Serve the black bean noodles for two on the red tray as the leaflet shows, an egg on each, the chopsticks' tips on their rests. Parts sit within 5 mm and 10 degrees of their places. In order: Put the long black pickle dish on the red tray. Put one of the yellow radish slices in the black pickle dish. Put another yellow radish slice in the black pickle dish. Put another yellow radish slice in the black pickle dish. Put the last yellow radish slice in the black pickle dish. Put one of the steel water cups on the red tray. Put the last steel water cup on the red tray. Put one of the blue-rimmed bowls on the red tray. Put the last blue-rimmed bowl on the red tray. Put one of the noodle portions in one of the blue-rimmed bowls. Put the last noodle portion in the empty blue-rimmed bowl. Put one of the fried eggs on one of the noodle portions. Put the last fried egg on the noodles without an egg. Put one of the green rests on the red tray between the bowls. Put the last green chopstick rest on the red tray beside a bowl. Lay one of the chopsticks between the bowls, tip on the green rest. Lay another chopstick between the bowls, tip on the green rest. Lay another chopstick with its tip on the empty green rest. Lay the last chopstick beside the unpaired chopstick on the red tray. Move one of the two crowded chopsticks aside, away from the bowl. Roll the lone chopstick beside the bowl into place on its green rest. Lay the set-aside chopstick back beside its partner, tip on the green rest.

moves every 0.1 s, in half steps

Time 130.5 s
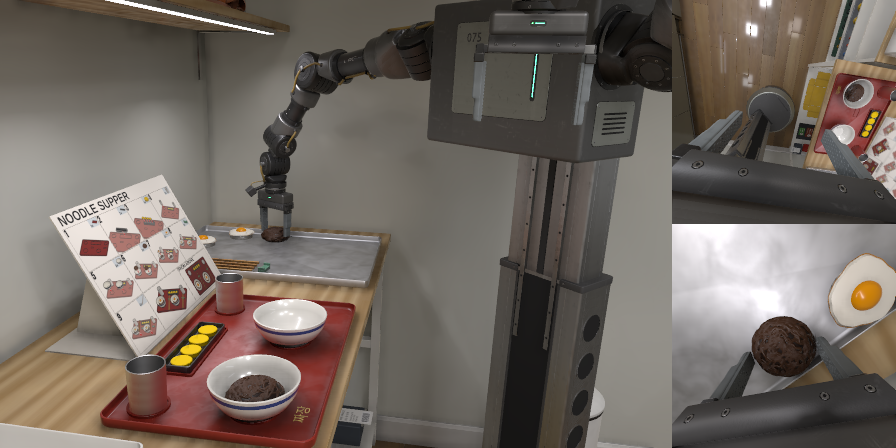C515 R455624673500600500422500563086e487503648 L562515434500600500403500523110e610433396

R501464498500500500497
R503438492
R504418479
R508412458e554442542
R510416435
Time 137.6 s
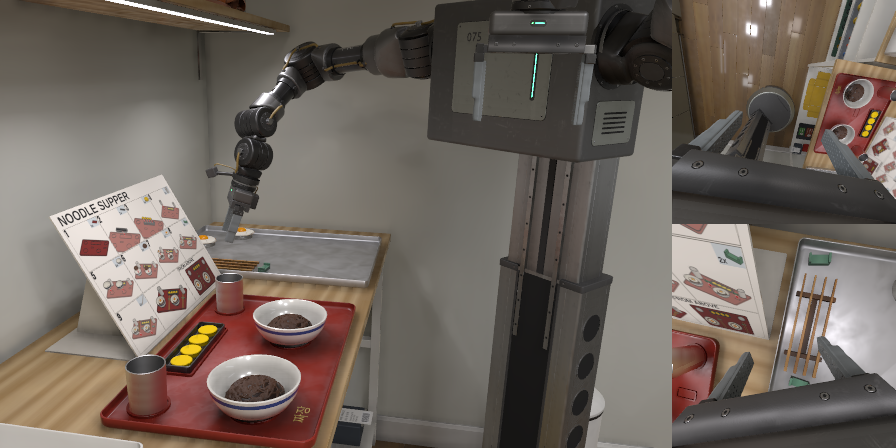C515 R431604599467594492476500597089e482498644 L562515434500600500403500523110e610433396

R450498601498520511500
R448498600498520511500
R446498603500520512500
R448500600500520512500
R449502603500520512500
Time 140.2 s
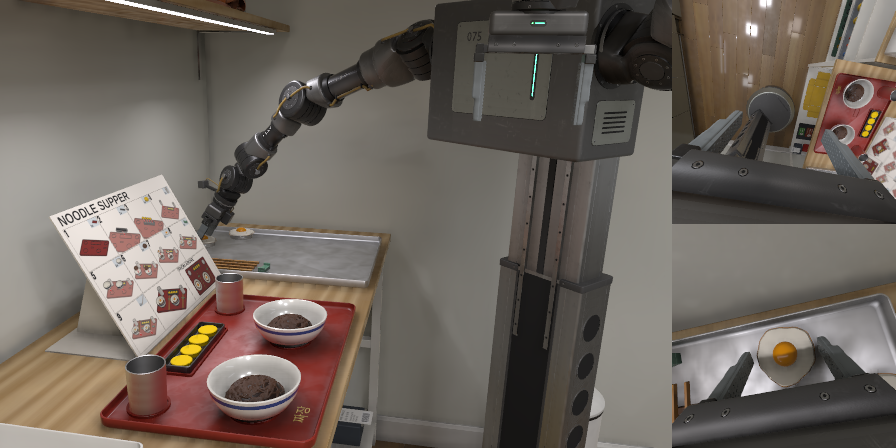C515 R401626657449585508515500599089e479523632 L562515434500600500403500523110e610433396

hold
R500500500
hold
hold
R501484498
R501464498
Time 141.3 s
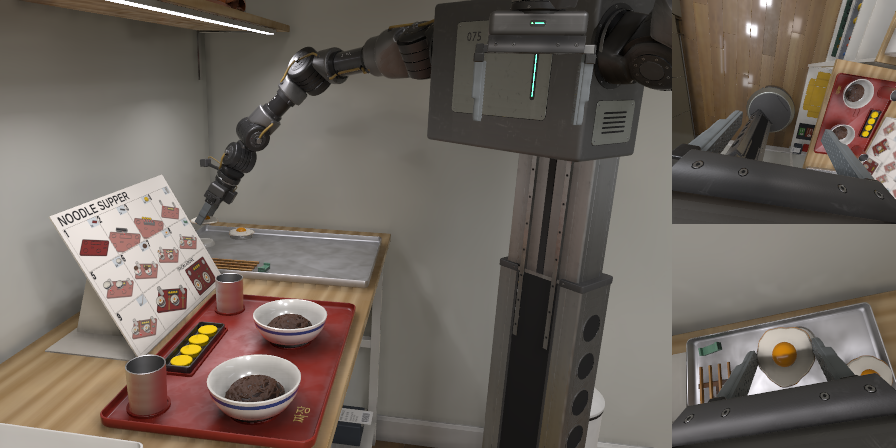C515 R406607649448585507513500599075e484500646 L562515434500600500403500523110e610433396

R546460406498492499500
R547476400500492500500
R548486398500492500500
R548494398498492499500
R548498398498492499500
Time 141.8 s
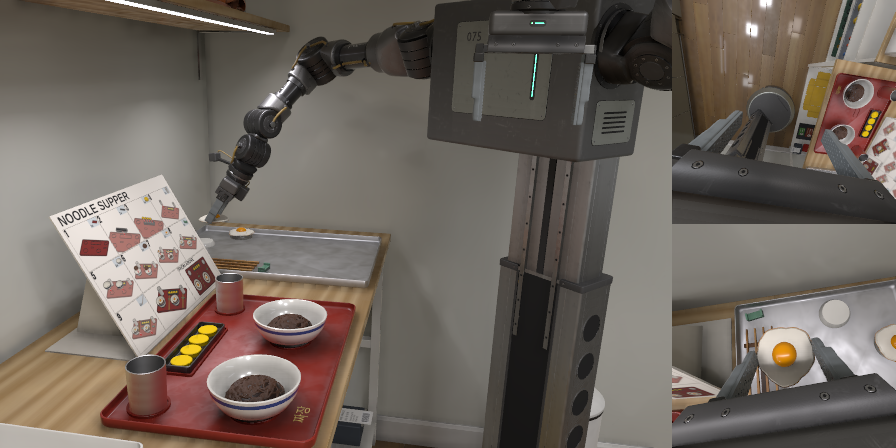C515 R419600623447585503507500600075e489495650 L562515434500600500403500523110e610433396

R548500398500492500500
R548502398501492498500
R545502396500492500500e467514470
R544500398500492500500e463514462
R542498396500492500500e457514456
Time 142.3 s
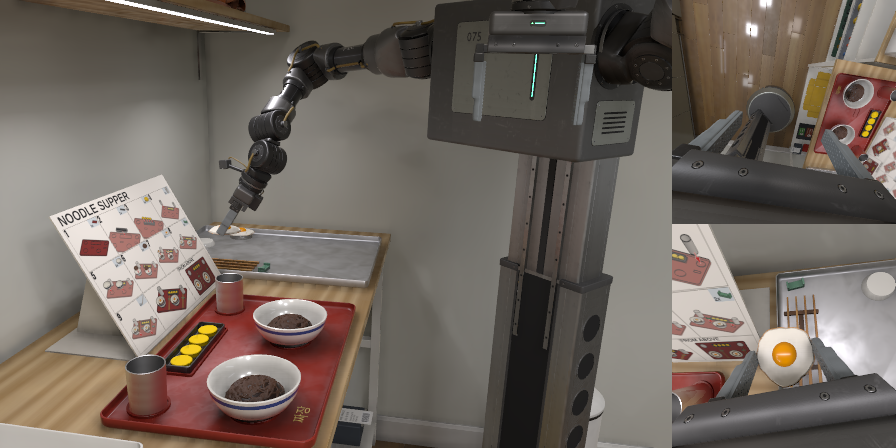C515 R431600595447585500499500600075e482499644 L562515434500600500403500523110e610433396

R544500398500492500500
R541500395500492500500
R541502395499492497500
R538502396501494498500
R538500392500494500500
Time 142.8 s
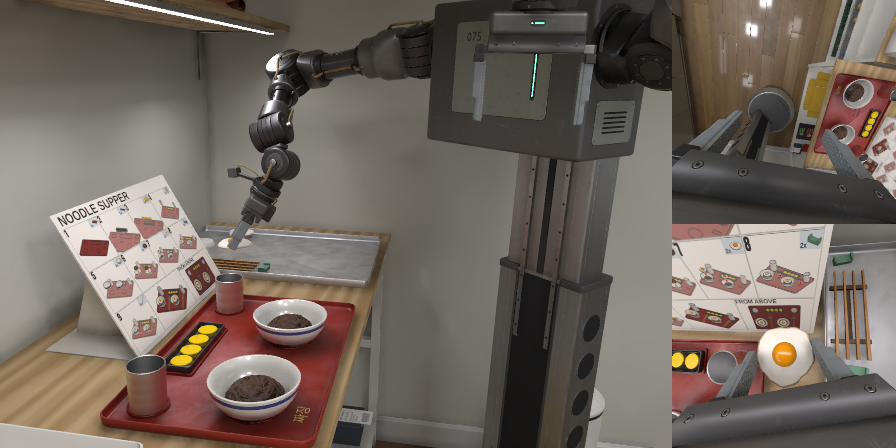C515 R442600567448585496492500600075e469505625 L562515434500600500403500523110e610433396

R536500395500492500500e450524381
R535500392500492500500e453520368
R534498391500492500500e463518360
R532500390500492500500e474516358
R531502392501494498500e480498350
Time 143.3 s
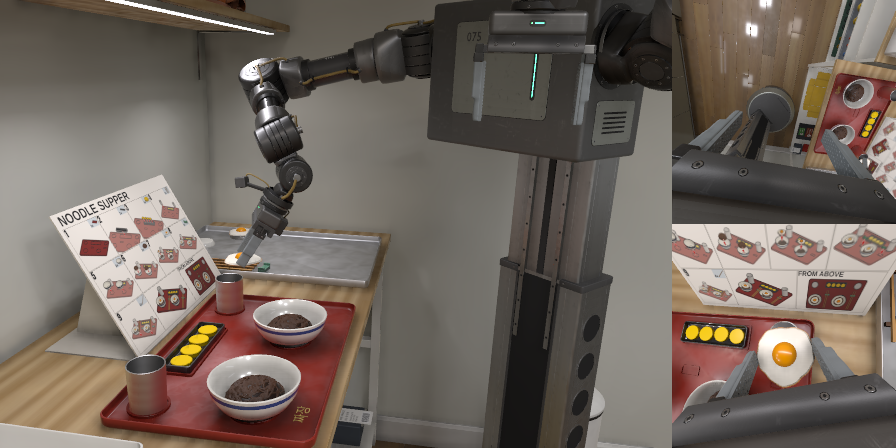C515 R451600538448585491484501599075e458511591 L562515434500600500403500523110e610433396

R530500393501494498500e490478344
R528498392502492501500e501480354
R527498391500492500500e515478365
R527500391500492500500e519484381
R524498392500492500500e528496397
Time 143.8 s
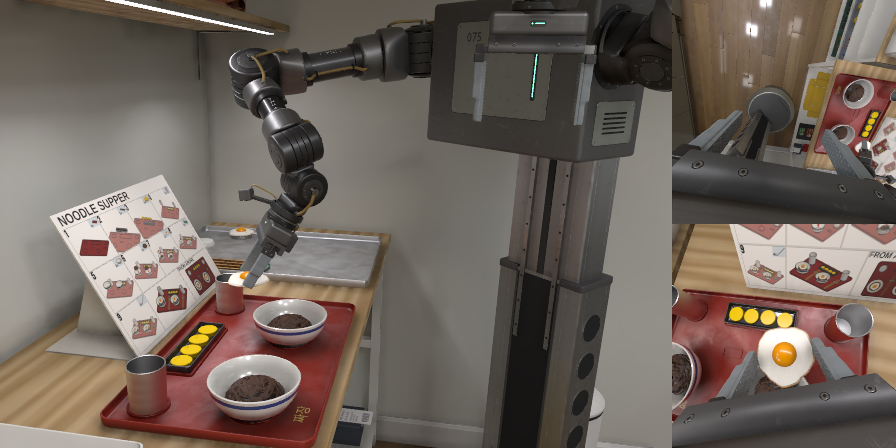C515 R459600509449585489478500598075e459506553 L562515434500600500403500523110e610433396

R524500392500492500500e531506411
R522500391500492500500e535506415
R522500391498492499500e539504420
R522500391498492499500
R522502391499492502500
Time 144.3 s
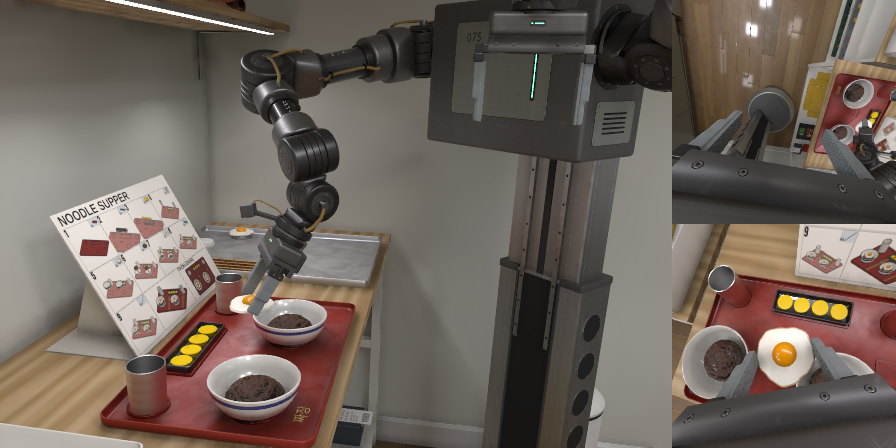C515 R464601480450585485471500596075e468507531 L562515434500600500403500523110e610433396

R521506392499492502500
R518514393498492499500
R517522395498492499500
R516534408
R512544429499496502500
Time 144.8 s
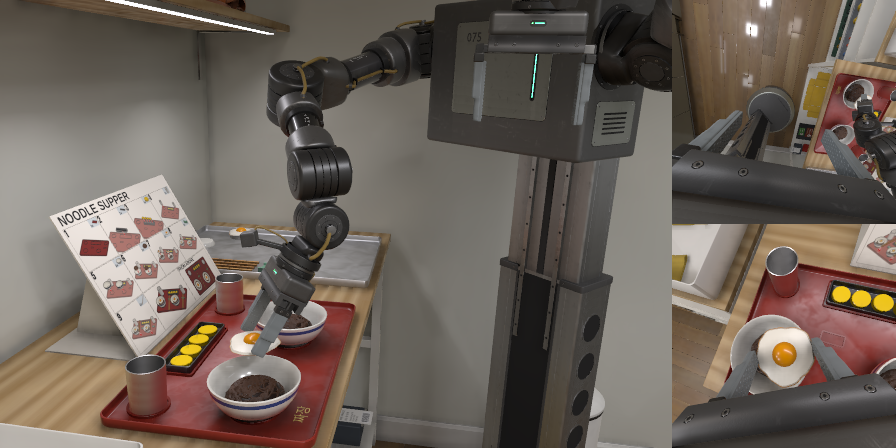C515 R469606452451586482465500594075e484513512 L562515434500600500403500523110e610433396

R506546457499496502500
R502538482
R500522496
hold
hold
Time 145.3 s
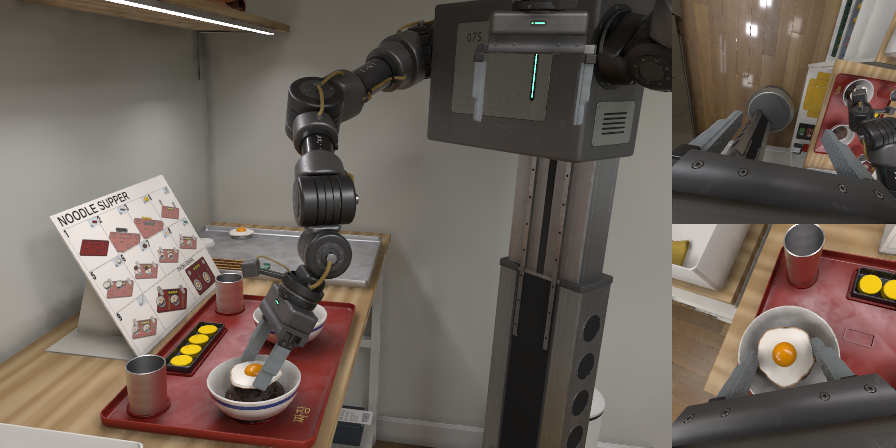C515 R471613445451585481464500593075e491519508 L562515434500600500403500523110e610433396

R499500502
R499502502
R499508502
R499514502
R499514502
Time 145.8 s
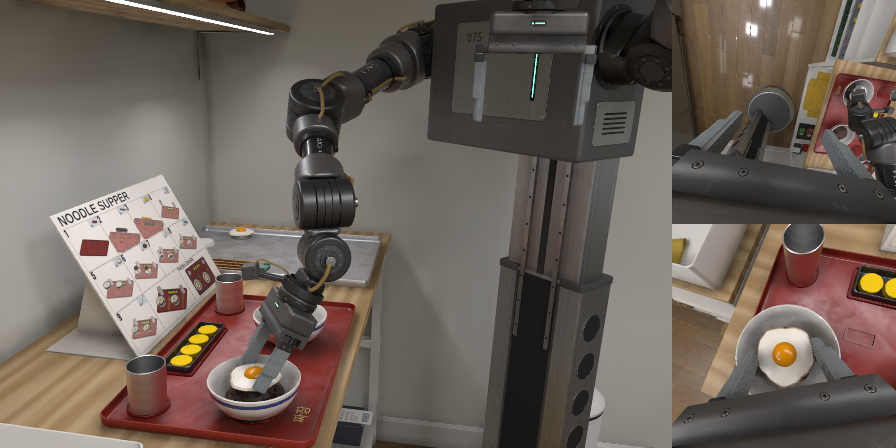C515 R470615446451585481464500593075e492520508 L562515434500600500403500523110e610433396

R499512502500500500510
R500508500500500500507
hold
hold
hold
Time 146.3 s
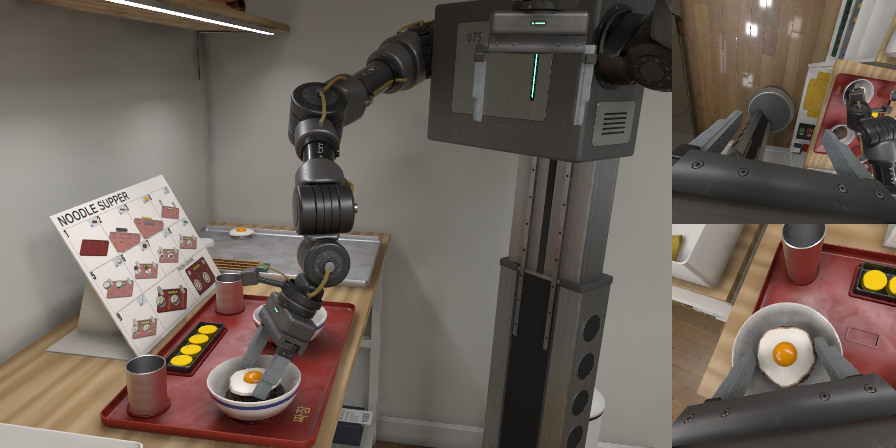C515 R470617446451585481464500593082e492521508 L562515434500600500403500523110e610433396

hold
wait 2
R499484502
R498464506500500500508
R493450529500506500500
R488448556500512500500
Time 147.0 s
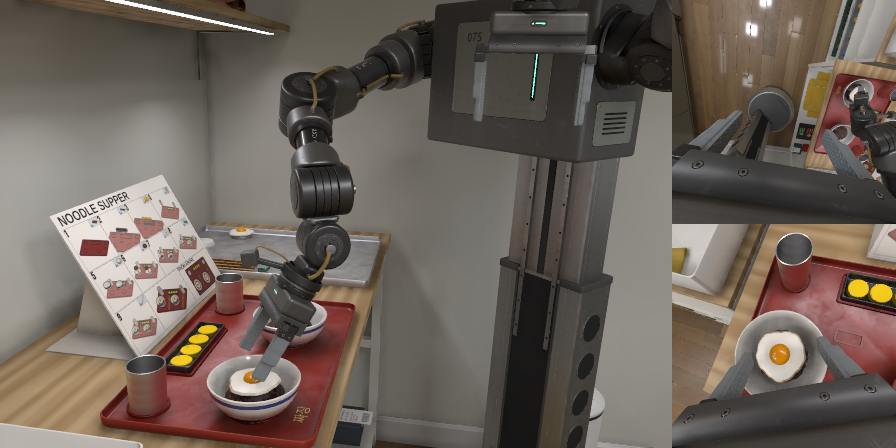C515 R469609450450585482466500594090e488517510 L562515434500600500403500523110e610433396

R482458584500518500500
R478472605500522500500
R476484615500524500500
R476492615501524498500e456478550
R476498615501524498500e464462538
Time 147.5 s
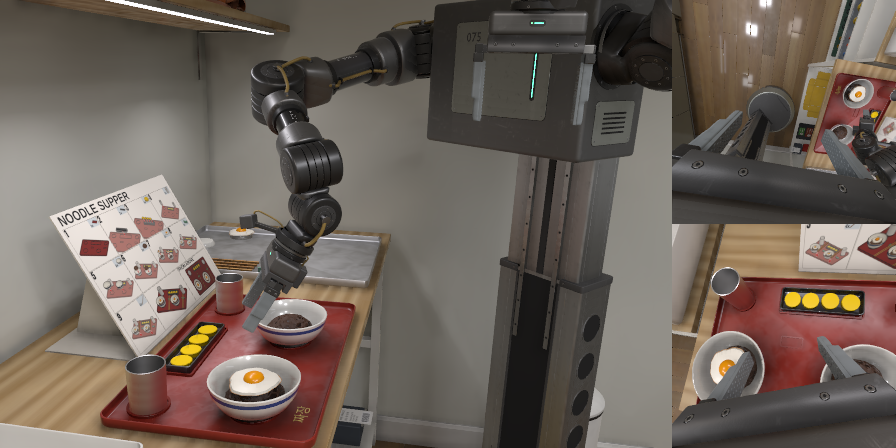C515 R464603478448585492485501599090e473512525 L561515434500600500403500523110e610433396

R477500618503526499500e466456535
R479502619503526499500e471470538
R477502618500526500500e467480552
R476502620500524500500
R477502618503524499500e469486561
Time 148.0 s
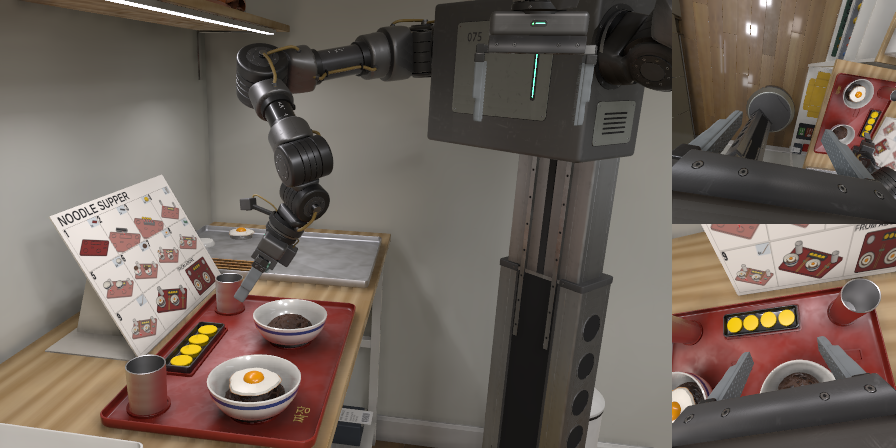C515 R458603509448585503508501600090e464505538 L562515434500600500403500523110e610433396

R478500616503524499500e473476554
R479498615500526500500e475482562
R481500616500524500500e475492577
R479500615503524499500
R478500616503524499500
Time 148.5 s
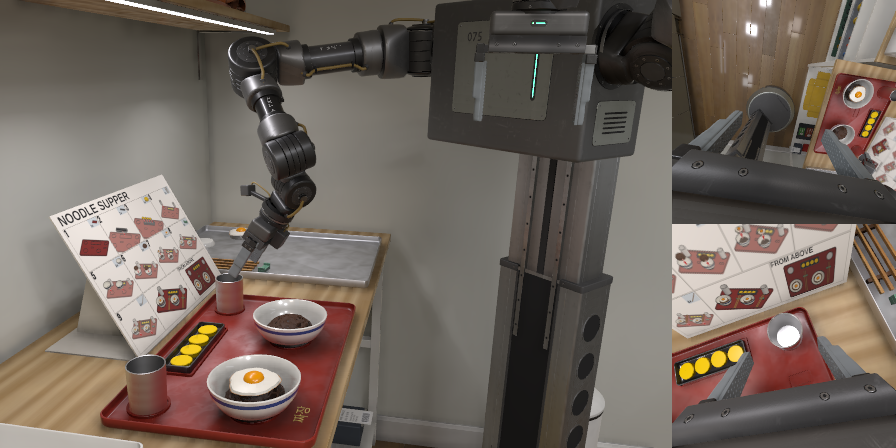C515 R452603540450585516530500595090e457501557 L562515434500600500403500523110e610433396

R479500615500524500500
R479500615500524500500
R479500615500524500500
R479500615500524500500
R479500615500524500500e514502620
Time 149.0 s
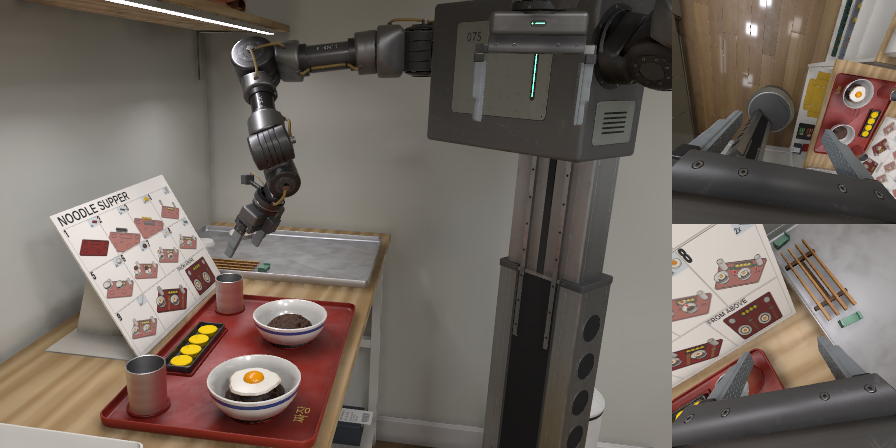C515 R446603571455585526550500586090e455499585 L562515434500600500403500523110e610433396

R479500615500524500500e523506628
R480500613500524500500e531506626
R481498616500524500500e540502620
R482500614500522500500e547502613
R480498613500522500500e550498603
